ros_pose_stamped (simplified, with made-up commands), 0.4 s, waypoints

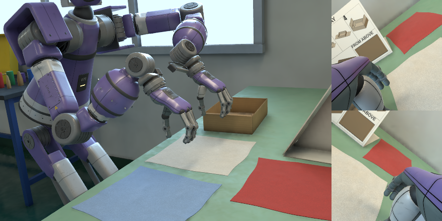R 540 -156 893, -2 -1 -100, 100 0 -2, 52, tips 15 13 124, 21 81 125, 4 80 125, -13 81 122. L 543 64 896, 0 0 -100, -100 0 0, 52, tips 15 -14 125, 21 -81 126, 4 -81 125, -13 -81 121. Base. Camera 1026 -975 1228, -52 81 -27, 85 52 -8
right_pose: {position: {x: 0.5399, y: -0.1557, z: 0.8927}, orientation: {x: -0.708, y: -0.706, z: 0.011, w: 0.003}}
right_gripper: {position: 0.0521}
right_thumb: {thumb_x: 0.0150, thumb_y: 0.0134, thumb_z: 0.1241}
right_index: {index_x: 0.0210, index_y: 0.0805, index_z: 0.1255}
right_middle: {middle_x: 0.0042, middle_y: 0.0805, middle_z: 0.1254}
right_ring: {ring_x: -0.0127, ring_y: 0.0811, ring_z: 0.1219}
left_pose: {position: {x: 0.5431, y: 0.0641, z: 0.8957}, orientation: {x: -0.707, y: 0.707, z: -0.002, w: 0.001}}
left_gripper: {position: 0.0520}
left_thumb: {thumb_x: 0.0149, thumb_y: -0.0137, thumb_z: 0.1246}
left_index: {index_x: 0.0208, index_y: -0.0805, index_z: 0.1256}
left_middle: {middle_x: 0.0044, middle_y: -0.0809, middle_z: 0.1253}
left_ring: {ring_x: -0.0126, ring_y: -0.0809, ring_z: 0.1210}
base: {forward: 0.0000, left: 0.0000, turn_left: 0.000}

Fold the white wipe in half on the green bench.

right_pose: {position: {x: 0.5556, y: -0.1508, z: 0.8486}, orientation: {x: -0.706, y: -0.708, z: 0.001, w: 0.002}}
right_gripper: {position: 0.0522}
right_thumb: {thumb_x: 0.0153, thumb_y: 0.0139, thumb_z: 0.1242}
right_index: {index_x: 0.0206, index_y: 0.0805, index_z: 0.1250}
right_middle: {middle_x: 0.0042, middle_y: 0.0799, middle_z: 0.1254}
right_ring: {ring_x: -0.0127, ring_y: 0.0815, ring_z: 0.1218}
left_pose: {position: {x: 0.5519, y: 0.0570, z: 0.8477}, orientation: {x: -0.710, y: 0.704, z: -0.001, w: 0.000}}
left_gripper: {position: 0.0524}
left_thumb: {thumb_x: 0.0149, thumb_y: -0.0136, thumb_z: 0.1246}
left_middle: {middle_x: 0.0044, middle_y: -0.0808, middle_z: 0.1253}
left_ring: {ring_x: -0.0126, ring_y: -0.0811, ring_z: 0.1211}
base: {forward: 0.0000, left: 0.0001, turn_left: 0.000}
